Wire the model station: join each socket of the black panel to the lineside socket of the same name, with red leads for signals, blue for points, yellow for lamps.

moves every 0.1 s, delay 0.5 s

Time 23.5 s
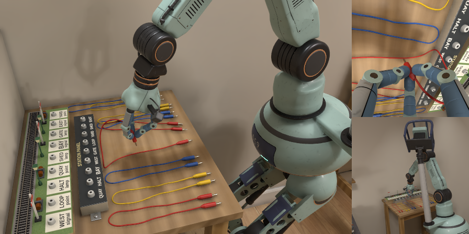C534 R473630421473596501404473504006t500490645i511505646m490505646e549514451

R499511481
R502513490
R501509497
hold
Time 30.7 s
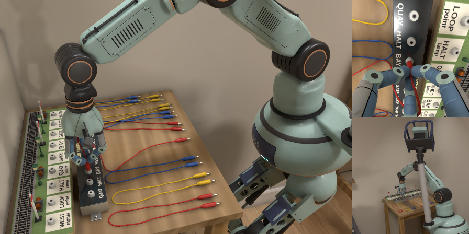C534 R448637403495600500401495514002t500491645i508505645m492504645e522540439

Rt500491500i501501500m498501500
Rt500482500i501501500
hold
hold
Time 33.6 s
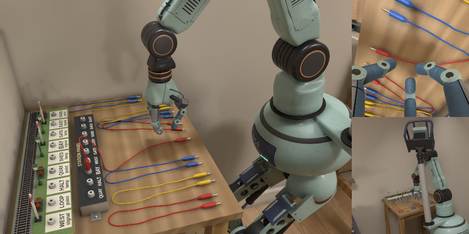C534 R495636438502600500402502479029t500466647i515509647m485509646e552512457

hold
R500510501
R501519501500499500500
R501520501
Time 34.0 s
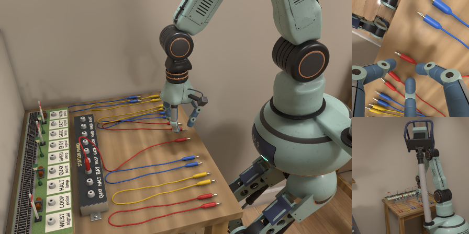C534 R505640444504600500404504472029t500466647i515509647m485509646e555510459

R501517501
R501513501
R500511500
R500508500
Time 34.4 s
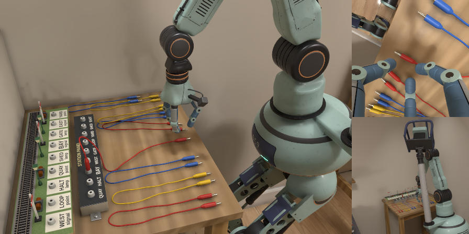C534 R505641445504600501404504472029t500466647i515509647m485509646e554511459

R500506500
R500504500
R500503500
R500502500
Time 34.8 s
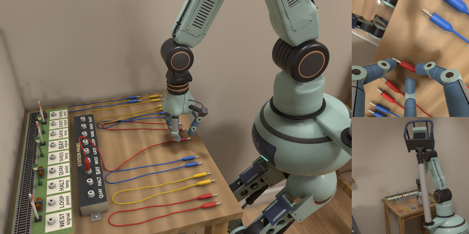C534 R506649445504600501404504471029t500466647i515509647m485509646e548514457

hold
Ri501500500m501500500
hold
Ri499499500
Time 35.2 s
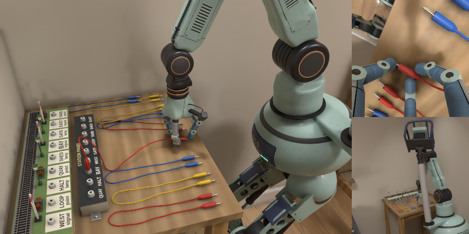C534 R506652445504600501404504471030t500466647i515509647m485509646e546515457

Rm501499500
Rm501499500
hold
Ri499499500m501499500
Rm501499500
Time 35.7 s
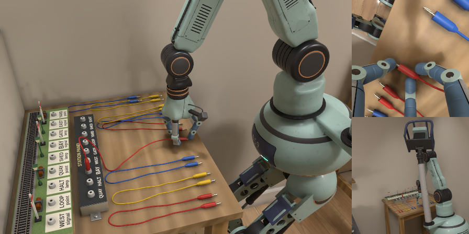C534 R506652445504600501404504471029t500466647i515509646m485509646e545515457

hold
Ri499499500m501499500
Rm501500500
Ri499499500m501500500
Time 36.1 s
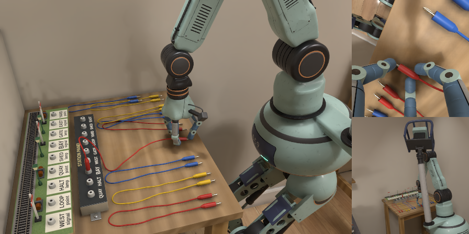C534 R506652445504600501404504471028t500466647i514508646m486508646e545515457

Rm501500500
Ri499499500m501499500
hold
R500501500501500499500i499500500
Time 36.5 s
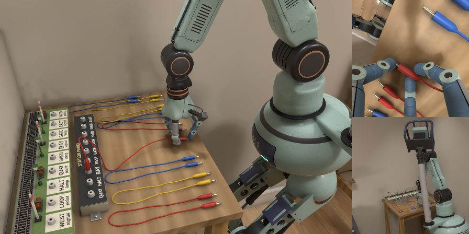C534 R506652445504600501404504471027t500466647i514508647m487507646e545515457

R499500500503500492500m501500500
R498500499504500485500
R497500499505500482500
R498500500506500481500
R499500500506500481500
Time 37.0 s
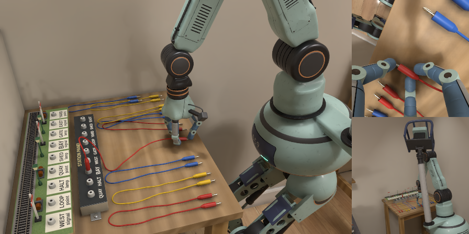C534 R506652445504600501404504471026t500466647i513507647m488507646e546515457

R498501499505500481500
R498501499505500481500
R498501499506500481500
R498502499506500481500
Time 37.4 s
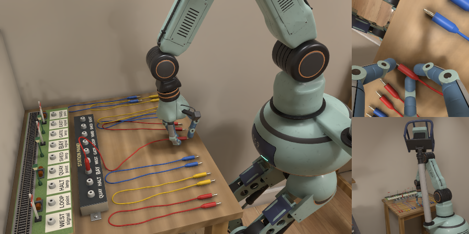C534 R505652445522597506407523472025t500466647i513508647m488507647e539519455

R498502500505500482500
R499501500503500489500
hold
hold
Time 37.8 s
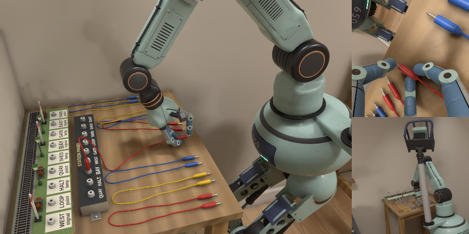C534 R505651445546588513416548474025t500466647i513507647m488507647e527530451

hold
hold
Rt500506500
hold
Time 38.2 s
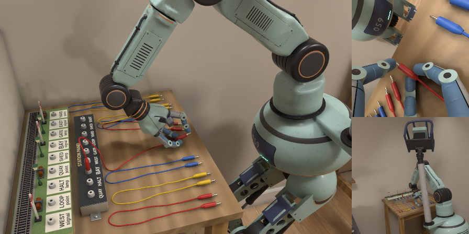C534 R505651445567571520432570479025t500466647i513507647m488507647e517541448

Rt500506500
Rt500506500
Rt500506500
Rt500506500
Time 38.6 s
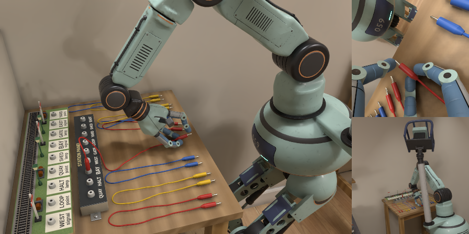C534 R505651445568571520432571479025t500466647i513507647m488507647e517541448

Rt500506500
Rt500506500
Rt500506500
Rt500506500
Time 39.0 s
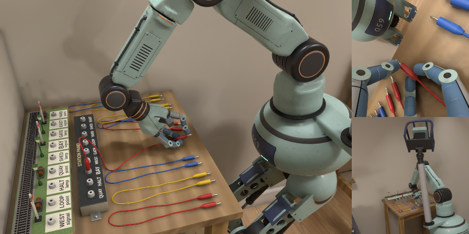C534 R505651445567571520432571479021t500473647i513507647m488507647e517541448

Rt500506500
Rt500506500
Rt500502498i496498498m504498498
Rt500505496i491495495m509495495
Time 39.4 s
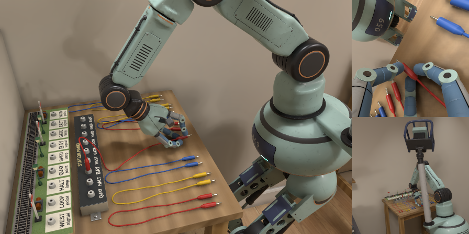C534 R505651445567571520432570479016t500481647i513507647m488507647e517541448

Rt500508495i486492492m514492492
Rt500508496
R500500500500500501500
R501499500499500505500
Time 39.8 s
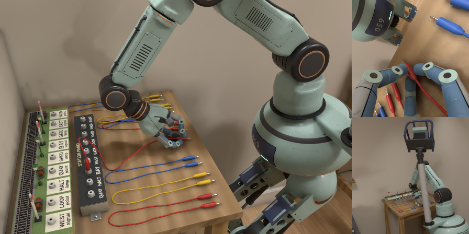C534 R505651445567571520432570479011t500488647i513507647m488507647e517541448

R502498501497500509500
R503497501496500512500
R503497501496500513500
R504496501496500514500
